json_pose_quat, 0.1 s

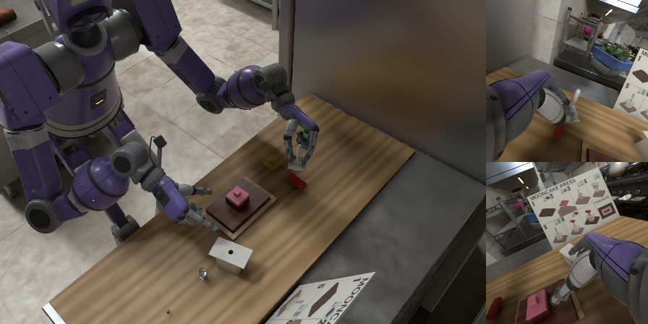R 536 -37 110, 47 64 -61, 81 -59 0, 65, tips 15 -8 124, 15 101 125, 7 44 74, -10 40 66. L 597 216 124, 38 -66 -64, -86 -50 0, 8, tips 15 -30 124, 15 -61 126, 7 -44 63, -10 -42 56. Base. Camera 1040 -403 973, -48 46 -75, 73 68 -5
{"right": {"position": [0.536, -0.037, 0.110], "rotation": [0.202, -0.799, -0.406, -0.395], "gripper": 0.065, "thumb": [0.015, -0.008, 0.124], "index": [0.015, 0.101, 0.125], "middle": [0.007, 0.044, 0.074], "ring": [-0.010, 0.040, 0.066]}, "left": {"position": [0.597, 0.216, 0.124], "rotation": [0.212, 0.787, -0.450, 0.365], "gripper": 0.008, "thumb": [0.015, -0.030, 0.124], "index": [0.015, -0.061, 0.126], "middle": [0.007, -0.044, 0.063], "ring": [-0.010, -0.042, 0.056]}, "base": [0.000, 0.000, 0.000]}

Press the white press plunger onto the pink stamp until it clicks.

{"right": {"position": [0.537, -0.051, 0.108], "rotation": [0.171, -0.826, -0.338, -0.417], "ring": [-0.010, 0.041, 0.065]}, "left": {"position": [0.577, 0.170, 0.127], "rotation": [0.243, 0.748, -0.510, 0.348], "gripper": 0.000, "thumb": [0.017, -0.049, 0.118], "index": [0.019, -0.041, 0.118], "middle": [0.006, -0.044, 0.064]}}
